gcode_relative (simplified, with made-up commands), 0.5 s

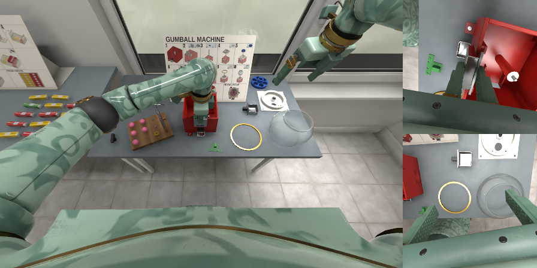R 520 -300 281, 21 4 -98, 17 -99 0, 110. L 492 0 113, 1 2 -100, 100 0 1, 20. Base. Head 0 60. Camera 156 -1 560, 50 0 -86, -1 -100 0

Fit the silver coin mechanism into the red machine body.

T2 G91 G1 X-0.5 Y0.3 Z-11.7 A0.0 B0.0 C0.0 S0.0
